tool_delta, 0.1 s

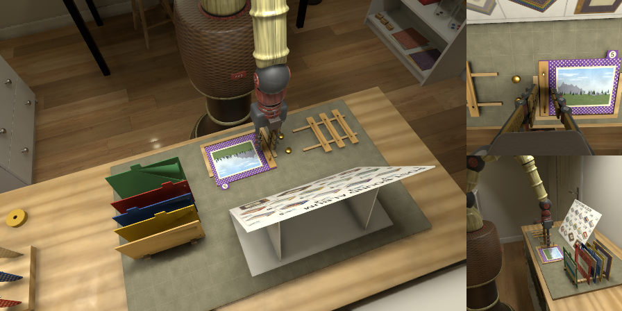R 73 777 517, 0 100 -1, -95 0 -33, 31. Base. Camera 831, -3 85 52, 100 4 0

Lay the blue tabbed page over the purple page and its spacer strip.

R501500460503504491483 B500500500
